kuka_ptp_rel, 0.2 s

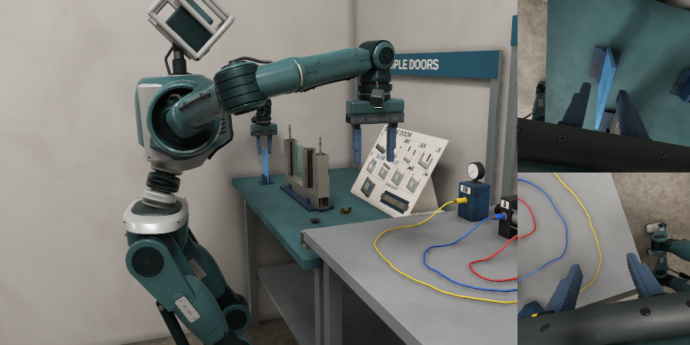R joints 125 64 -114 89 -75 98 -67, 459 -401 332, 0 0 -100, -100 0 0, 59. L joints 101 85 -119 47 -76 78 -120, 310 739 144, 0 0 -100, 98 18 0, 35. Torso joints 397. Base. Camera 152 -1419 546, 6 97 -22, 100 -7 -4

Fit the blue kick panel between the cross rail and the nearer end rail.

L: PTP_REL {A1 -1.13, A2 -0.21, A3 -0.33, A4 -0.19, A5 1.07, A6 -1.04, A7 -0.23}
